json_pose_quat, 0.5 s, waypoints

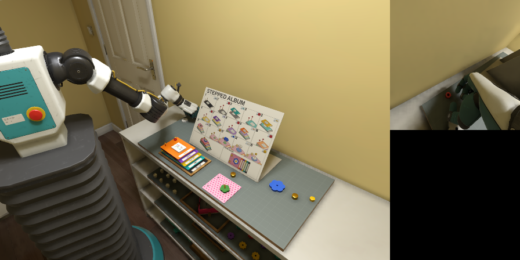R 295 -684 835, 21 -17 -96, -65 -76 0, 12, tips 17 28 107, 17 66 108, 6 43 74, -10 40 66, -21 39 59. Base. Camera -856 -249 1558, 78 -29 -56, -40 -91 -8
{"arm": {"position": [0.295, -0.684, 0.835], "rotation": [0.046, 0.930, -0.342, 0.129], "gripper": 0.012, "thumb": [0.017, 0.028, 0.107], "index": [0.017, 0.066, 0.108], "middle": [0.006, 0.043, 0.074], "ring": [-0.010, 0.040, 0.066], "little": [-0.021, 0.039, 0.059]}, "base": [0.000, 0.000, 0.000]}

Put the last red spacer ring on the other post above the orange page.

{"arm": {"position": [0.301, -0.701, 0.825], "rotation": [0.050, 0.930, -0.341, 0.129], "gripper": 0.013}}
